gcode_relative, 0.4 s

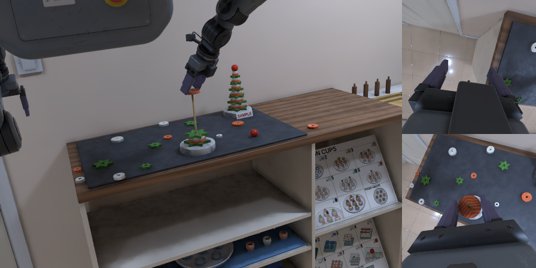R 374 -332 223, 49 29 -82, 51 -86 0, 52. L 511 227 210, 29 0 -96, 0 -100 0, 94. Base. Camera -824 73 513, 89 -31 -34, -36 -93 -10

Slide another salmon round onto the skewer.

T1 G91 G1 X0.2 Y-0.3 Z-51.2 A0.0 B0.0 C0.0 S47.9
